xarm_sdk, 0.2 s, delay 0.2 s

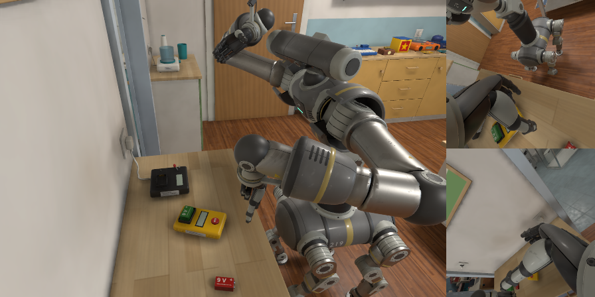R 508 -25 452, 32 94 -13, 83 -34 -43, 81, tips 13 -10 103, 18 89 104, 3 90 105, -11 90 102, -24 88 86. L 521 352 144, 21 21 -96, 51 81 29, 40, tips 12 -3 105, 12 -75 105, 6 -36 62, -9 -34 55, -18 -33 50. Camera 682 820 633, -15 -83 -53, -98 18 0
right.set_servo_cartesian([507.8, -25.5, 452.3, -107.1, -63.0, -3.3])
right.set_gripper_position(850)
right.move_thumb(12.5, -10.4, 103.3)
right.move_index(17.8, 89.0, 104.3)
right.move_middle(3.3, 89.6, 105.3)
right.move_ring(-10.6, 89.9, 102.2)
right.move_little(-23.7, 87.8, 85.8)
left.set_servo_cartesian([520.7, 351.8, 143.8, 163.3, 3.5, 147.1])
left.set_gripper_position(420)
left.move_thumb(12.3, -3.2, 104.6)
left.move_index(12.4, -75.3, 105.2)
left.move_middle(5.5, -36.1, 62.0)
left.move_ring(-8.7, -34.0, 55.3)
left.move_little(-18.1, -32.9, 50.2)

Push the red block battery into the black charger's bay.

right.set_servo_cartesian([507.9, -25.5, 452.4, -107.1, -63.0, -3.3])
left.set_servo_cartesian([523.7, 385.1, 143.8, 166.0, -3.5, 125.3])
left.set_gripper_position(414)
left.move_thumb(12.5, -4.0, 104.5)
left.move_index(12.7, -74.8, 105.2)
left.move_middle(5.5, -36.1, 62.1)
left.move_ring(-8.8, -33.3, 55.4)
left.move_little(-17.9, -32.9, 50.4)
